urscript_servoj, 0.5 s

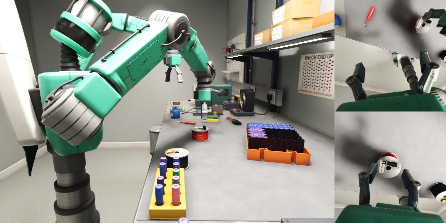R joints 131 -10 29 70 -18 -64 69, 574 -41 101, -1 -1 -100, -55 -83 1, 61. L joints 155 -5 16 81 -2 -73 18, 524 147 259, 0 0 -100, 0 -100 0, 116. Torso joints 241. Base. Camera 2 -796 328, 44 87 -20, 89 -46 -3
servoj([2.2855, -0.1682, 0.5147, 1.2197, -0.3193, -1.1133, 1.1982]) # right
rq_move(122) # right
servoj([2.6974, -0.0958, 0.2842, 1.4054, -0.0416, -1.2820, 0.3090]) # left
rq_move(0) # left
set_torso([0.241])
set_base([0.000, 0.000, 0.0000])

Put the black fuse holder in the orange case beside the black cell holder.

servoj([2.2630, -0.1825, 0.5039, 1.2228, -0.3185, -1.0792, 1.2109]) # right
servoj([2.6979, -0.0954, 0.2846, 1.4062, -0.0413, -1.2818, 0.3090]) # left
set_base([0.000, 0.000, 0.0001])
